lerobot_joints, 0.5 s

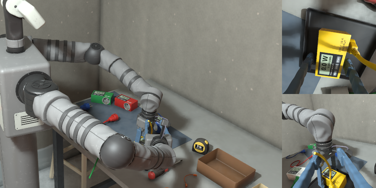R joints 90 76 -124 107 -141 -48 -126, 502 -233 200, 41 91 -6, 91 -42 0, 43. L joints 87 -13 -112 58 -107 91 -22, 517 -127 30, -4 10 -99, -91 -42 0, 82. Camera -301 -1463 1089, 45 77 -46, 88 -48 6
{"right_j1.pos": 89.8, "right_j2.pos": 76.4, "right_j3.pos": -123.6, "right_j4.pos": 107.5, "right_j5.pos": -140.8, "right_j6.pos": -47.7, "right_j7.pos": -125.7, "right_grip.pos": 35, "left_j1.pos": 87.4, "left_j2.pos": -12.7, "left_j3.pos": -112.5, "left_j4.pos": 58.4, "left_j5.pos": -107.1, "left_j6.pos": 91.1, "left_j7.pos": -22.1, "left_grip.pos": 66}

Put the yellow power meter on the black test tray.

{"right_j1.pos": 89.8, "right_j2.pos": 76.4, "right_j3.pos": -123.6, "right_j4.pos": 107.5, "right_j5.pos": -140.8, "right_j6.pos": -47.7, "right_j7.pos": -125.8, "right_grip.pos": 35, "left_j1.pos": 91.4, "left_j2.pos": -12.0, "left_j3.pos": -111.1, "left_j4.pos": 60.7, "left_j5.pos": -105.7, "left_j6.pos": 93.8, "left_j7.pos": -22.6, "left_grip.pos": 66}
